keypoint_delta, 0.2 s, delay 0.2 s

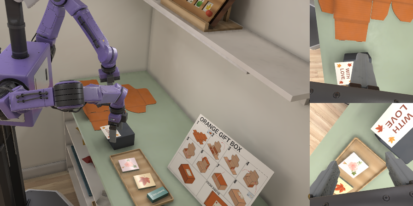R -91 928 1207, 0 100 0, 20 0 98, 88. L -145 841 1440, 7 99 14, 95 -11 28, 0. Base. Camera 1874, 5 53 85, 100 -9 0

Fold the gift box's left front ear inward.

R499500501501499499501499499 L499500500 B499500640
